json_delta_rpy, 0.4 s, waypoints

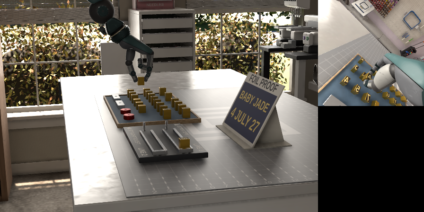R 79 -605 79, 0 0 -100, 0 -100 0, 7, tips 15 31 124, 16 61 125, 6 45 64. Base. Camera -1521 -363 348, 96 -18 -22, -19 -98 -2

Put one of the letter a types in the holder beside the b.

{"arm": {"position": {"x": -2.3, "y": -0.1, "z": 0.4}, "rotation": {"roll": 0.0, "pitch": -0.2, "yaw": 0.0}, "grip": 0.00, "thumb": {"thumb_x": 1.0, "thumb_y": 11.3, "thumb_z": -3.4}, "index": {"index_x": 1.2, "index_y": -11.3, "index_z": -3.9}, "middle": {"middle_x": 0.0, "middle_y": 0.0, "middle_z": -0.1}}, "base": {"forward": -55.6, "left": 0.0, "turn_left": 0.0}}
